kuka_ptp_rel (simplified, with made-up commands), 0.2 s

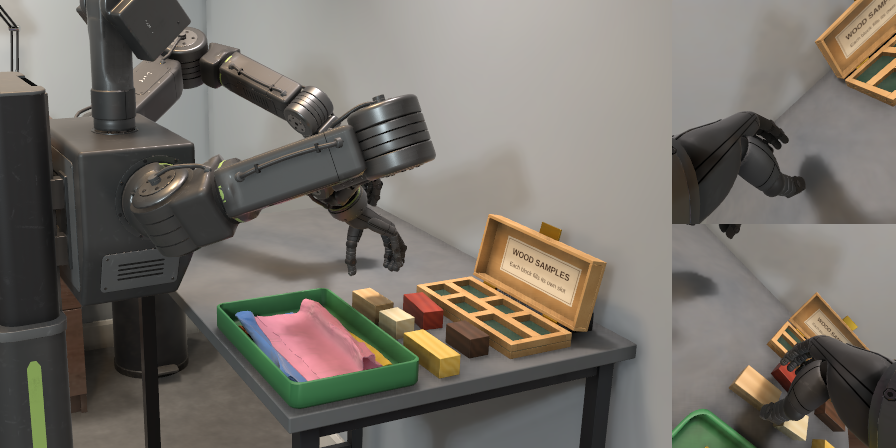R joints 121 40 -120 134 -119 70 -79, 442 -104 888, 0 0 -100, 100 1 0, 56, tips 13 5 105, 18 74 105, 4 73 106, -10 74 102, -23 73 92. L joints 123 37 -120 112 73 -60 77, 540 115 932, 0 0 -100, -100 5 0, 48, tips 12 -9 104, 18 -70 106, 3 -70 105, -11 -70 102, -23 -72 91. Torso joints 594. Base. Camera -332 -1399 1412, 46 84 -29, 88 -47 2

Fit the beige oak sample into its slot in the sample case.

R: PTP_REL {A1 -3.20, A2 -1.12, A3 -1.27, A4 -0.65, A5 -4.14, A6 -0.20, A7 2.17}
R: GRIP(55.7)
L: GRIP(48.3)
